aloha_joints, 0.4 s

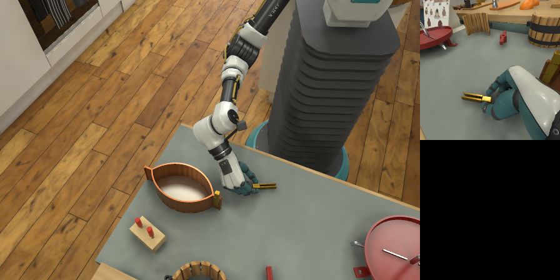R joints 19 33 78 76 -62 -2, 534 -313 17, 0 68 -73, 100 1 1, 7, tips 15 31 124, 15 62 126, 6 44 74, -10 40 66, -21 39 59. Torso joints 352. Base. Camera 1031 -434 940, -58 -2 -81, -4 100 0
[0.329, 0.570, 1.353, 1.319, -1.084, -0.028, 0.08, 0.015, 0.031, 0.124, 0.015, 0.062, 0.126, 0.006, 0.044, 0.074, -0.010, 0.040, 0.066, -0.021, 0.039, 0.059, 0.352, 0.000, 0.000, 0.000]

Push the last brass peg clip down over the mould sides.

[0.331, 0.566, 1.342, 1.318, -1.081, -0.039, 0.00, 0.015, 0.033, 0.125, 0.016, 0.055, 0.126, 0.006, 0.044, 0.074, -0.010, 0.041, 0.065, -0.021, 0.039, 0.059, 0.352, 0.000, 0.000, 0.000]
